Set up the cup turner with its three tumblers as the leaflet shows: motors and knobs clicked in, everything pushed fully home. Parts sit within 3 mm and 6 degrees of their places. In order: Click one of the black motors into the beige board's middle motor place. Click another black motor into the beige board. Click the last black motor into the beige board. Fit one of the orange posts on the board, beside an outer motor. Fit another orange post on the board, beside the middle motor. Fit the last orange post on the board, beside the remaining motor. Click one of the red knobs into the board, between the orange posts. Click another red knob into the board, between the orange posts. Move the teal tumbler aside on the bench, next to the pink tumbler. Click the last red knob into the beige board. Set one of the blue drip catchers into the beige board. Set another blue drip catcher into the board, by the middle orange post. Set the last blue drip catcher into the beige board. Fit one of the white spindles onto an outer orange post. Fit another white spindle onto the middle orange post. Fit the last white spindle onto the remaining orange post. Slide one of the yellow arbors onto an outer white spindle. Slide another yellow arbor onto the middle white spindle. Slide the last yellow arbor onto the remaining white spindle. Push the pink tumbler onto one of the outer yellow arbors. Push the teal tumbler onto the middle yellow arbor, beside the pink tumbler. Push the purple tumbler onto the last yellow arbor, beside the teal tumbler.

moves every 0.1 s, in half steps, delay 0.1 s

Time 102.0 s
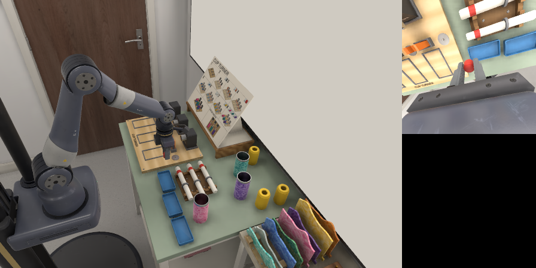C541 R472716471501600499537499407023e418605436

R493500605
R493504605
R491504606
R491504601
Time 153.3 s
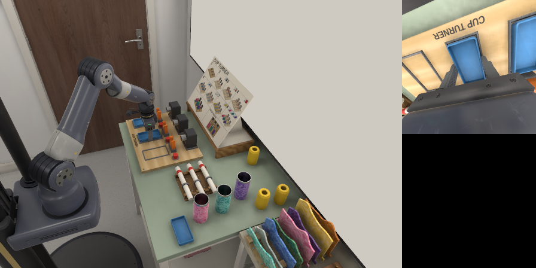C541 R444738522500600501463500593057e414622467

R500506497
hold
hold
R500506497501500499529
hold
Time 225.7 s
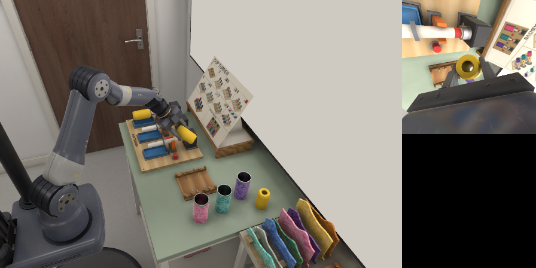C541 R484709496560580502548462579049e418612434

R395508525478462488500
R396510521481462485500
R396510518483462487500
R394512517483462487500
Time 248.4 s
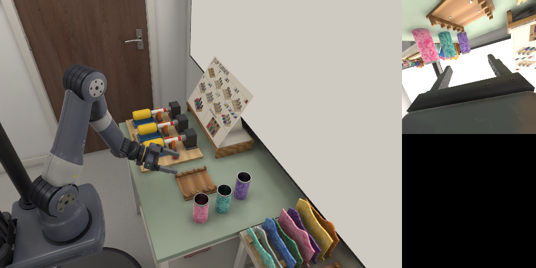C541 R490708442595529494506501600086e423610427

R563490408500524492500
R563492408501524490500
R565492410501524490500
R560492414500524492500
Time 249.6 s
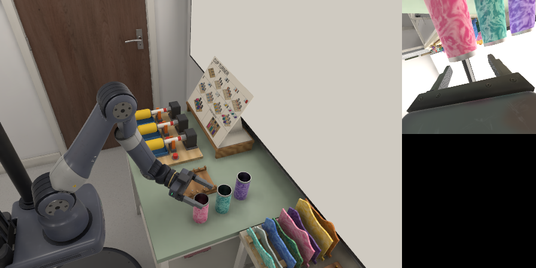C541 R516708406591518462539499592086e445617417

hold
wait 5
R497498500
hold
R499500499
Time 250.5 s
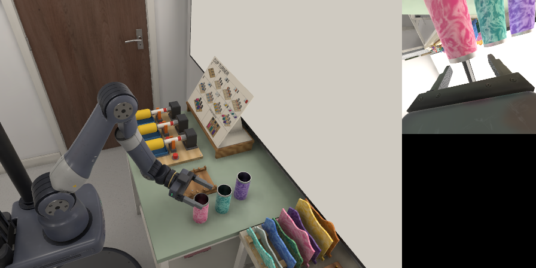C541 R516708407591518462538499592086e444617417

hold
hold
R499504499
R499514499
R500528497
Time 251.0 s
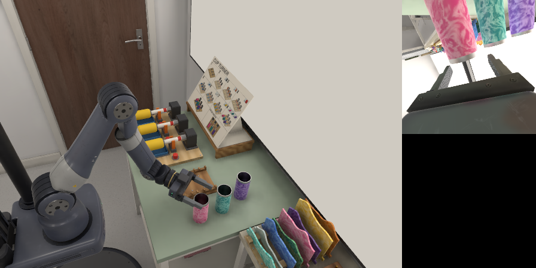C541 R516709406591518462539498592086e446618418

R500540497
R499550499
R499558499501502499500
R499554499
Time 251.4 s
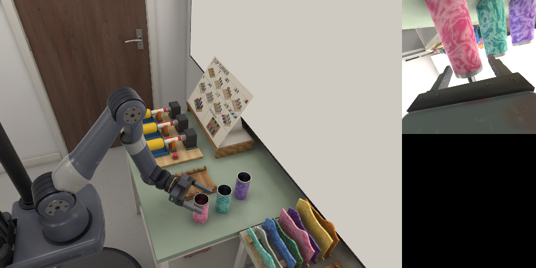C541 R516719406591518462539498592086e453627422

R499546499
R499530499
R500520497
R500508497
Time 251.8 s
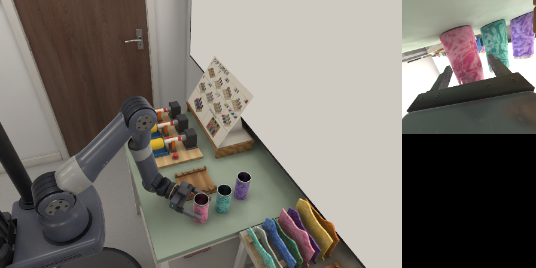C541 R516728406591517462539498592086e457635425

hold
hold
R499500499500500500460
R499500499500500500460
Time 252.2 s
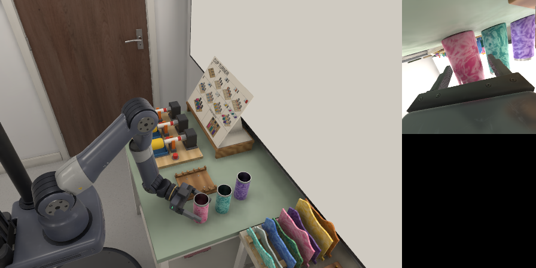C541 R516729406591517462539498592083e458635425

R499498499500500500460
R499498499500500500460
R499498499500500500460
R499500499500500500460
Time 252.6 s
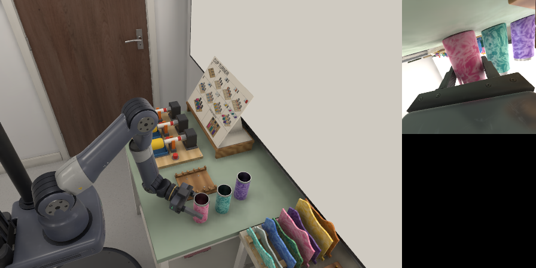C541 R516729406591517462539498592058e458635425

R499500499500500500490
R499500499500500500490
R499494499500500500490
R499486499
R496476502501500501500
R486472506502498504500
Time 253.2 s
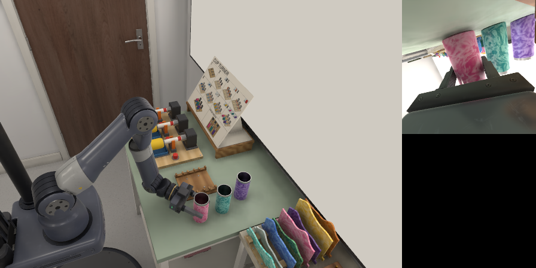C541 R516727406591518462539498592058e456632424

R470474518500494508500
R450480533502492515500
R432486544502490521500
R418486553504486525500
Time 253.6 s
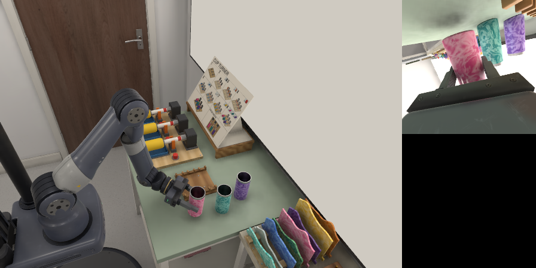C541 R508722412590526466535500594058e445622426

R412486557504486528500
R409484560505486530500
R409486560505484530500
R410486559505484530500
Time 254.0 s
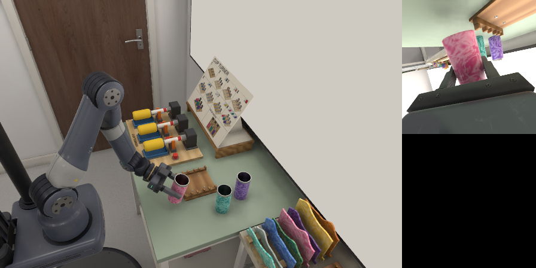C541 R488720425586546477524504597058e425609425

R412486560504484531500
R413490564504484531500
R418494571505486530500
R419498578505486530500
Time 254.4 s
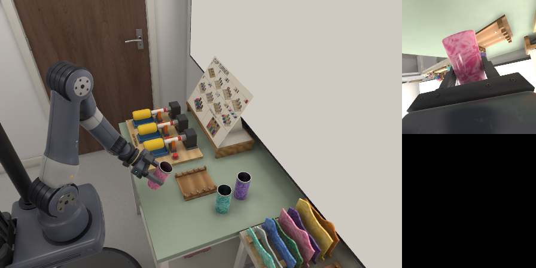C541 R469717439576564489511505599058e409601418

R422502581504484531500
R424504582504484531500
R427504582505484530500
R425504586505484530500
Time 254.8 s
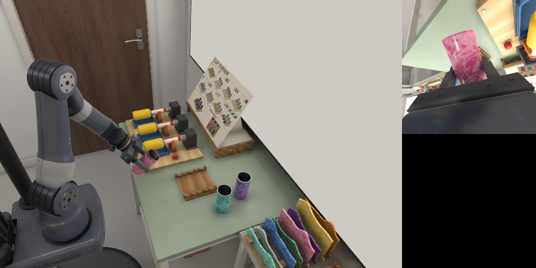C541 R452718457560580498499503600058e402599416

R427502585505484530500
R425504583504484531500
R425506586505486532500
R430508588505486530500
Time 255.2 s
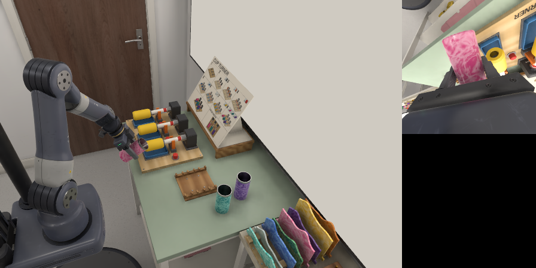C541 R435719475541591507487498599058e400600420

R435510590505484530500
R443514591505486530500
R446518594504486528500
R447520595504486528500
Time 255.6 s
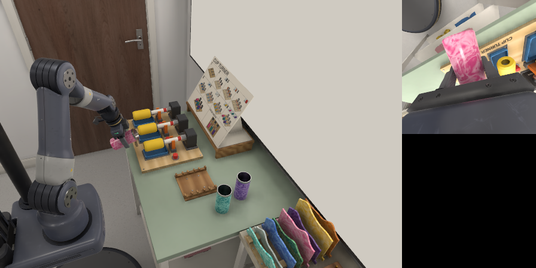C541 R421722495520597513477491597058e400606431

R447518595505486527500
R450518595507486528500
R447518595505486530500
R447518595504486528500
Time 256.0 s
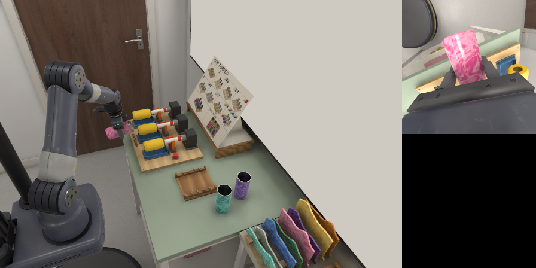C541 R409726516498599517469483594058e401615444

R450516590504488525500
R458514578505490524500
R471510561505492518500
R492506541503494511500
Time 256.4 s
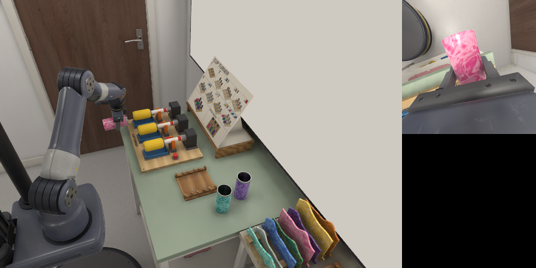C541 R399729535479596518465475590058e402627455

R508502527502496507500
R519500515
R517498505
R511498502
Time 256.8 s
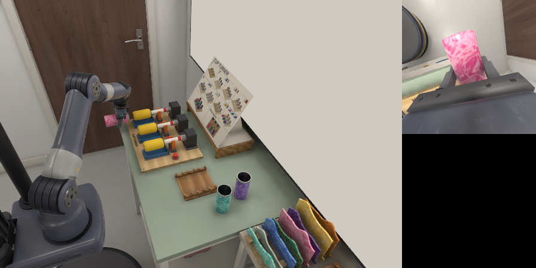C541 R401730540475595519464473589058e405631458

R507498501
hold
hold
hold
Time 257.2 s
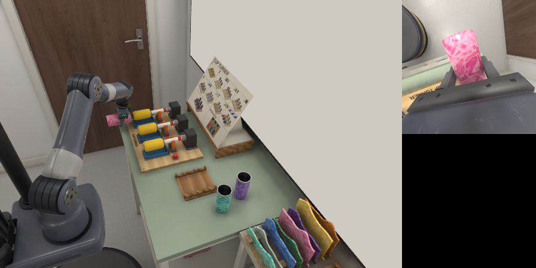C541 R402730541475595519464473589058e405631458

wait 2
R504498498
R508498500499502501500
R511496502
R514496502
R520498505
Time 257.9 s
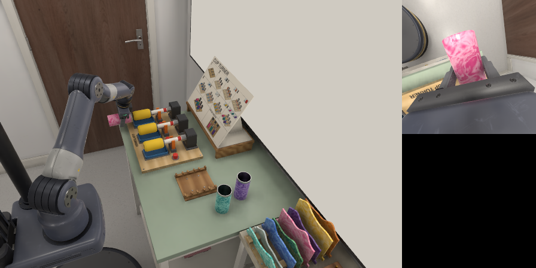C541 R404730541474595518465473590058e406632459

R527498509
R539498514
R547498517
R553498519
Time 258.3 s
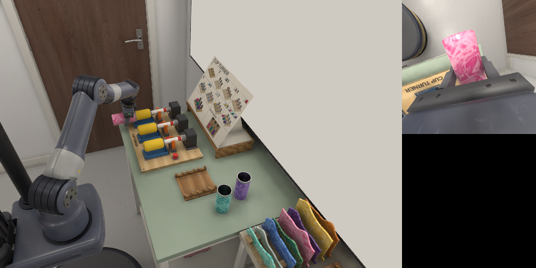C541 R411730544474595518465473590058e411636461

R555496521
R555496521
R553498519
R547498517
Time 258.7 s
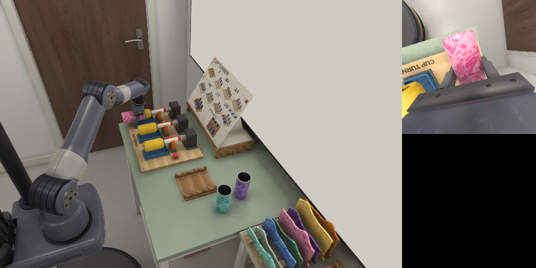C541 R423730549474595518465473590058e417644463

R542498514
R530496509
R521496506
R511498502
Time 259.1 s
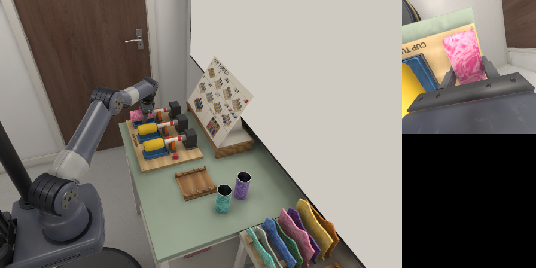C541 R431730552474595518465473590058e421650465

hold
R504498498
hold
hold
R503498500500500500529
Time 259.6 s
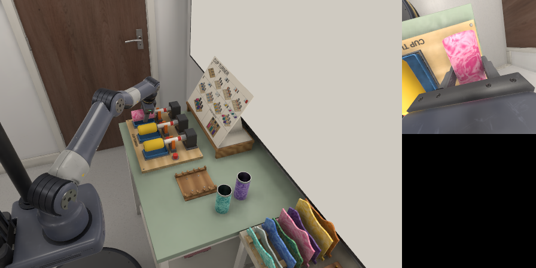C541 R432730552474595518464473590058e421651465

hold
hold
hold
hold
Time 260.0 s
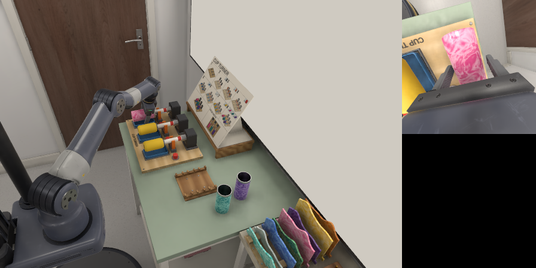C541 R433730553474595518465474590087e421651465

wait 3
R500498497
hold
hold
R498498496
hold
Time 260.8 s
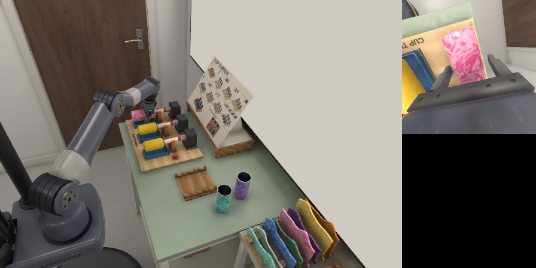C541 R433730552474595518464474590087e421651465

R500496497
hold
R500496497
R500480497
R500460497
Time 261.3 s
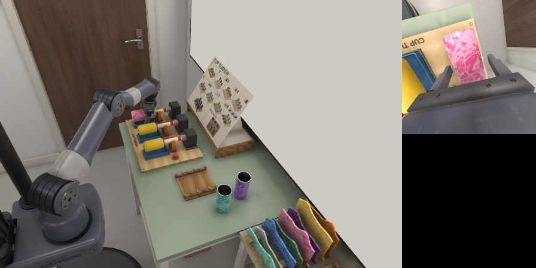C541 R433729552474595518464474590087e421650465

R504436493500502500500
R509424484498504496500
R524438465495508490500
R539464449494512486500
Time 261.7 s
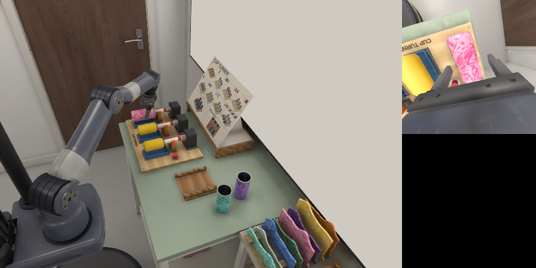C541 R434716550477596518466475591087e420641461

R555476431491518481500
R563476417488522475500
R569476408488524472500
R572476408488524472500
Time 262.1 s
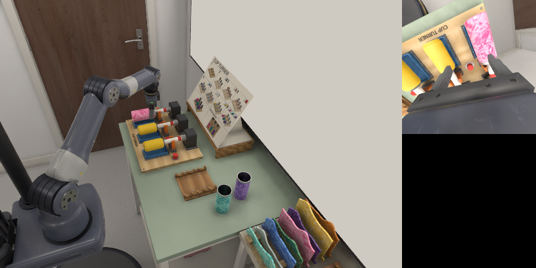C541 R447711535494599513477486596087e420627451

R572476408486524474500
R573476407486524474500
R573478407488524472500
R570480407488524472500
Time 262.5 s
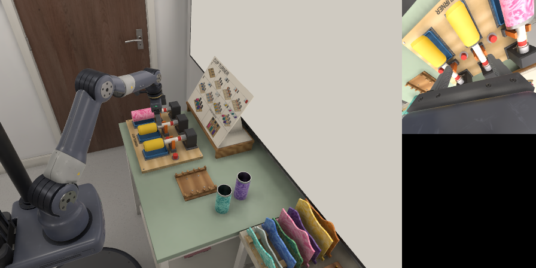C541 R463706515515599503493498600087e420617441

R570484407486524474500
R571488405486524474500
R571490405486524471500
R570490407488524472500
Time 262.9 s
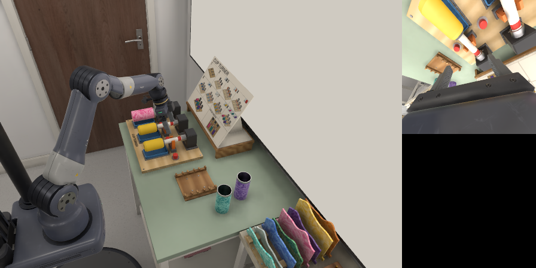C541 R478703495534593489512507599087e421613434

R569490408486524474500
R570492404486524474500
R569492405488524472500
R569490405488524472500
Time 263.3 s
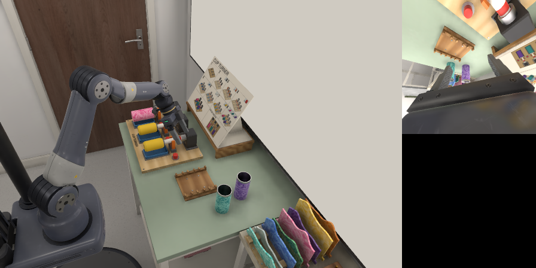C541 R493701475548584474531512594087e424611429

R569494405488524472500
R566498408486524474500
R566502406486526474500
R564506407488524472500
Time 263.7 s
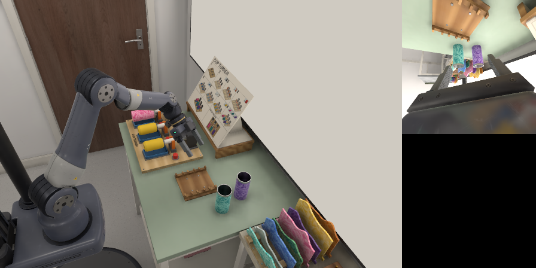C541 R508701454557570456551512585087e430613427

R564508407488524472500
R566508406486524474500
R564506407486524474500
R562508407488524472500
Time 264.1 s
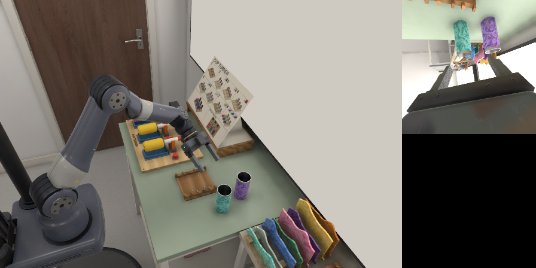C541 R523702434560553440567508574087e441619426

R555506417491522475500
R547506429489518479500
R533510449492514485500
R519516468495508490500
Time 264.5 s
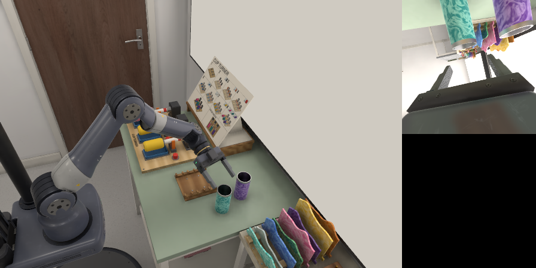C541 R534704418557538427579501562087e450626425

R508516486
R501514496
R499508499
hold
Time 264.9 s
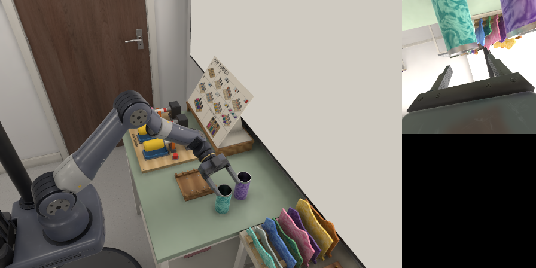C541 R536707415556535425580499560087e453629425

R497500497
hold
hold
hold
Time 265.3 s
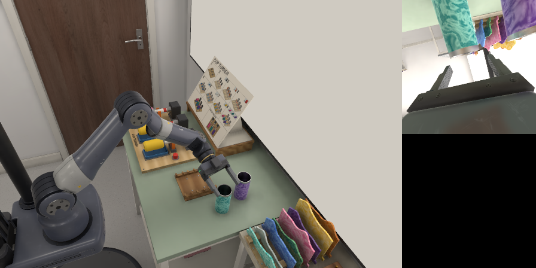C541 R536708415557535425580499560087e453629425

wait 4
R497506500
R497516500
R499530499
R499542499
R497554500
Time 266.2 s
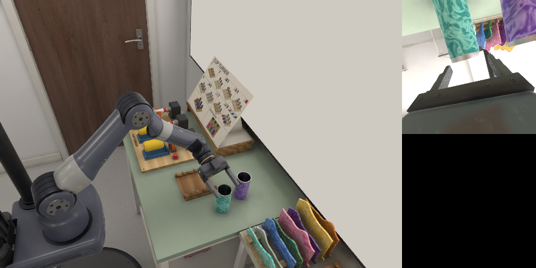C541 R536713415557535425580499560087e455633427

R499560501
R499558501
R499550499
R497532497
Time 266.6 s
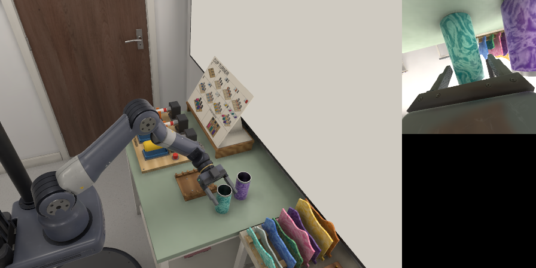C541 R536726416557535425580499560087e459641430

R497520497
R499508499
hold
hold
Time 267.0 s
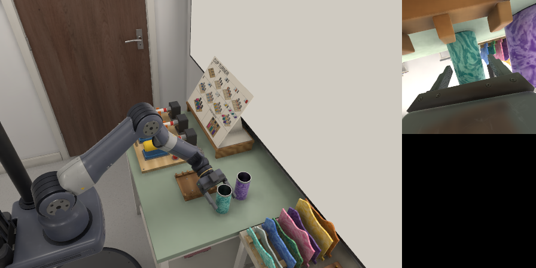C541 R536730416557535425580499560087e460643430

R499498499500500500460
R499498499500500500460
R499498499500500500460
R499498499500500500460
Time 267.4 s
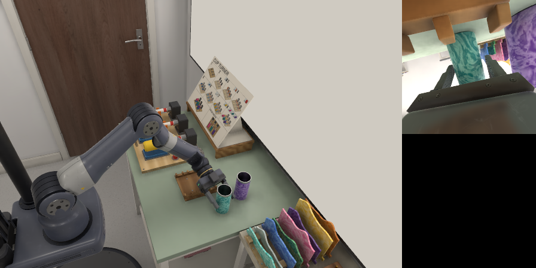C541 R536730416557535425580499560065e460643430

R499498499501500499460
R499500499501500499460
R499496499500500500490
R499482499500500500490
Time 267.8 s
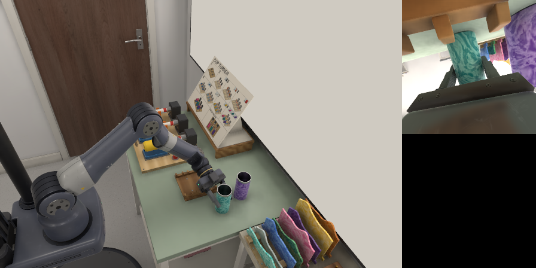C541 R536730416557535425580499560058e460643430

R499462499500500500490
R492448503501500501500
R481446512502496507500
R463456525503492514500
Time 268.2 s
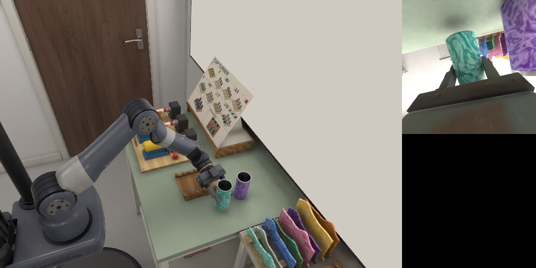C541 R534720417557537426579500561058e455635429

R446470537506488520500
R434474548508484524500
R424470555507482528500
R420470557508482529500
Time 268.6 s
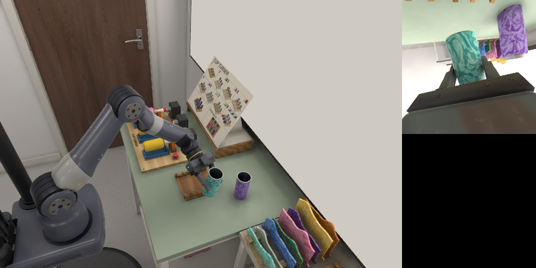C541 R520714428557550435570511570057e443623429

R417470560510482531500
R419470558510482531500
R419472558508480529500
R417476560508480529500
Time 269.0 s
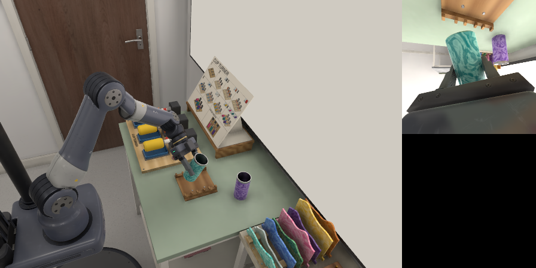C541 R502708441553567447555520581057e430612426

R419484558510482531500
R417492560508482532500
R419498558510482531500
R416500558510482531500
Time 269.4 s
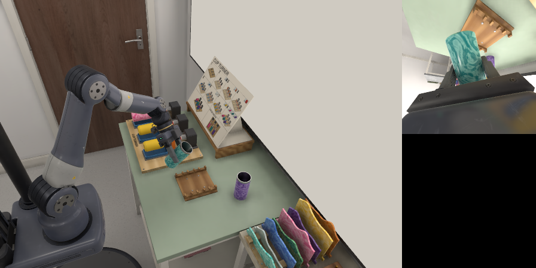C541 R484706455543581459538525589057e421607425

R416502558510480531500
R415504560508480532500
R415504560508482532500
R417504560510482531500
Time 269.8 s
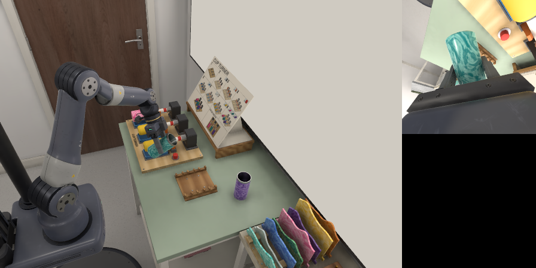C541 R465707468528591470518526595057e415606426

R416506558510480531500
R415514560510480531500
R415522560510482531500
R416528558510482531500
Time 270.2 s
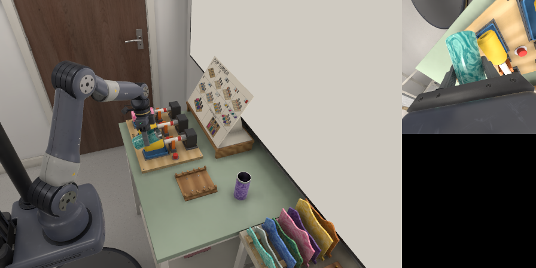C541 R447710481511597479498521598057e412607429

R413532558508480532500
R413534558508480532500
R415536560510482531500
R414536557510482531500
